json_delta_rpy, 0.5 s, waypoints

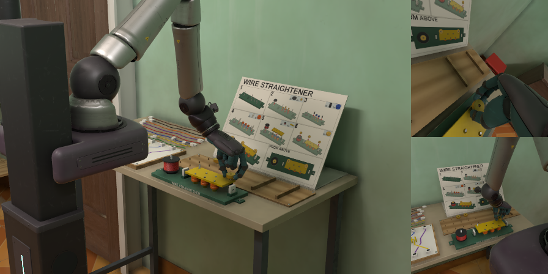R 466 -61 54, 2 0 -100, 39 -92 1, 18, tips 16 30 125, 23 61 125, 6 64 125, -11 43 56, -22 42 51. Base. Camera -634 -1068 632, 67 68 -30, 71 -70 0

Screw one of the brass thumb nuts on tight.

{"arm": {"position": {"x": -1.6, "y": -1.1, "z": 0.6}, "rotation": {"roll": -0.1, "pitch": 0.8, "yaw": -70.0}, "grip": 0.03, "thumb": {"thumb_x": 0.3, "thumb_y": 13.7, "thumb_z": -3.9}, "index": {"index_x": -0.5, "index_y": -2.7, "index_z": -0.8}, "middle": {"middle_x": 0.2, "middle_y": -6.2, "middle_z": -2.7}, "ring": {"ring_x": -0.2, "ring_y": 0.3, "ring_z": -0.1}, "little": {"little_x": 0.7, "little_y": -0.8, "little_z": 0.7}}, "base": {"forward": 0.1, "left": -0.1, "turn_left": 0.0}}
